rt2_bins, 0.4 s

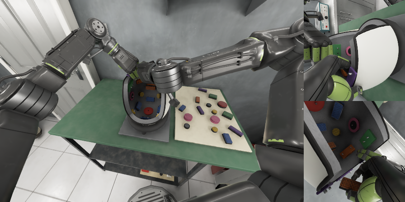R 524 -135 308, 87 -49 -5, 42 78 -46, 11, tips 15 29 124, 16 65 125, 7 45 63, -11 43 56, -22 42 51. L 585 -49 256, 49 -37 -79, 80 54 25, 15, tips 17 -34 124, 26 -65 125, 11 -64 124, -10 -43 55, -22 -42 51. Base. Camera 105 -21 509, 71 -18 -68, -24 -97 0

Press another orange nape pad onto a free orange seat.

0 124 143 96 33 159 145 255 128 126 129 128 130 128 128 128 128 128 128 128 128 128 128 128 128 128 128 128 128 253 129 128 127 128 128 128 128 128 128 128 128 128 128 128 128 128 128 128
